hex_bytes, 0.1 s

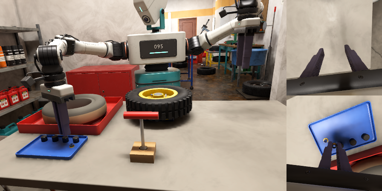R -293 290 586, 0 100 -1, -79 0 61, 13. L 389 119 746, 0 100 0, 16 0 99, 62. Base. Camera 1197, -2 29 96, 100 6 0

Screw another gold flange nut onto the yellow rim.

6F17887998037EF6D0F8D80080080080080080084D800800800
